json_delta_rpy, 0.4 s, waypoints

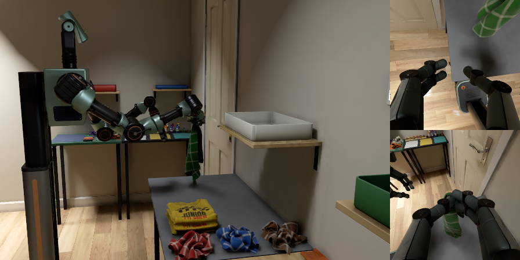R 681 87 1117, 29 81 -52, 94 -33 1, 0, tips 0 -7 146, 12 3 147, -12 6 147. L 532 274 992, 31 -17 -93, -19 -97 12, 28, tips 0 23 145, 12 -22 146, -12 -22 146. Base. Camera 209 -1703 1413, 25 95 -18, 97 -25 1

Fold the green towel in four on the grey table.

{"right": {"position": {"x": 0.5, "y": 0.3, "z": 40.8}, "thumb": {"thumb_x": 0.0, "thumb_y": 14.5, "thumb_z": -7.5}, "index": {"index_x": 0.0, "index_y": -10.2, "index_z": -4.7}, "middle": {"middle_x": 0.0, "middle_y": -9.8, "middle_z": -4.4}}, "left": {"position": {"x": 0.5, "y": 0.7, "z": 41.6}, "grip": 0.22, "thumb": {"thumb_x": 0.0, "thumb_y": 0.1, "thumb_z": 0.0}, "index": {"index_x": 0.0, "index_y": -0.1, "index_z": -0.1}, "middle": {"middle_x": 0.0, "middle_y": -0.1, "middle_z": -0.1}}, "base": {"forward": 0.0, "left": -0.1, "turn_left": 0.0}}
